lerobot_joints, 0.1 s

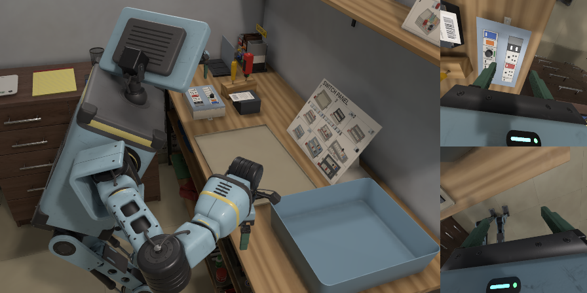R joints 132 72 -92 124 -79 97 -127, 401 -335 193, 0 0 -100, 0 -100 0, 110. L joints 93 97 -55 91 92 -100 -85, 360 641 196, 1 1 -100, -99 -17 -1, 70. Torso joints 395. Base. Camera 216 -1066 1027, 13 80 -59, 99 -13 4
{"right_j1.pos": 132.0, "right_j2.pos": 72.0, "right_j3.pos": -91.8, "right_j4.pos": 124.1, "right_j5.pos": -79.4, "right_j6.pos": 97.2, "right_j7.pos": -127.2, "right_grip.pos": 100, "left_j1.pos": 92.8, "left_j2.pos": 96.7, "left_j3.pos": -54.8, "left_j4.pos": 91.2, "left_j5.pos": 92.3, "left_j6.pos": -100.0, "left_j7.pos": -84.8, "left_grip.pos": 64, "t1.pos": 394.9, "forward.pos": 0.0, "left.pos": 0.0, "turn_left.pos": 0.0}

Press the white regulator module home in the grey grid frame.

{"right_j1.pos": 132.0, "right_j2.pos": 71.9, "right_j3.pos": -91.8, "right_j4.pos": 124.0, "right_j5.pos": -79.5, "right_j6.pos": 97.2, "right_j7.pos": -127.2, "right_grip.pos": 100, "left_j1.pos": 92.4, "left_j2.pos": 94.4, "left_j3.pos": -54.6, "left_j4.pos": 88.4, "left_j5.pos": 91.3, "left_j6.pos": -100.1, "left_j7.pos": -85.8, "left_grip.pos": 27, "t1.pos": 394.9, "forward.pos": 0.0, "left.pos": 0.0, "turn_left.pos": 0.0}
